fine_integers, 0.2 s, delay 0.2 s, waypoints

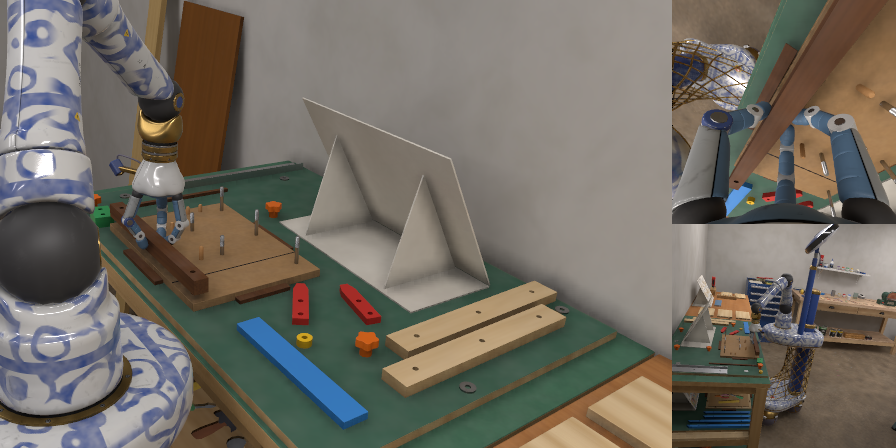R 338 348 63, -6 -2 -100, 100 -1 -6, 21, tips 0 -25 146, 11 11 143, -11 11 143. Base. Camera -125 -702 593, 59 71 -39, 79 -61 8
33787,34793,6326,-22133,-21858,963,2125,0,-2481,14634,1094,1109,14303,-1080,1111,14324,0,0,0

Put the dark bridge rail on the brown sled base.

33808,34825,5401,-22112,-21860,875,636,0,-1124,14072,640,403,13980,-626,401,13997,-3,-65,0
